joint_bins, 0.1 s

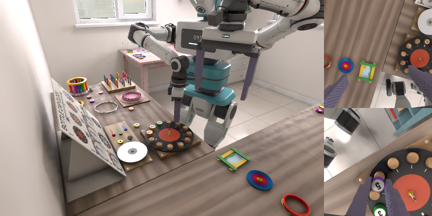R joints 98 -2 -108 86 -80 73 -35, 399 72 65, 0 0 -100, 86 51 -1, 29. L joints 127 40 -114 73 -64 100 -146, 520 301 317, 0 0 -100, 9 -100 0, 128. Torso joints 310. Base. Camera 1020 494 537, -67 -56 -49, -64 77 1

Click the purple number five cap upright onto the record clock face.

128 128 128 127 128 128 127 36 128 128 128 128 128 128 128 255 128 128 128 128
